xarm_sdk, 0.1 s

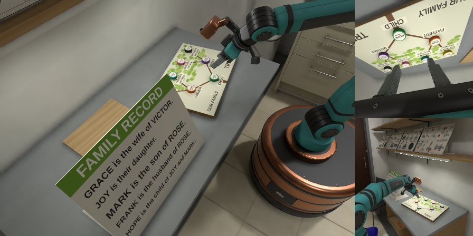R 616 -53 151, 49 -28 -83, 49 87 -1, 55. Base. Camera 782 695 763, 0 -61 -79, -100 3 -2
arm.set_servo_cartesian([615.9, -53.3, 151.4, -179.7, 34.1, 150.9])
arm.set_gripper_position(423)
base.move(0.0, 0.0, 0.0)

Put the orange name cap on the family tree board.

arm.set_servo_cartesian([583.4, -62.3, 182.5, -180.2, 33.0, 162.1])
base.move(-0.1, 0.0, 0.0)
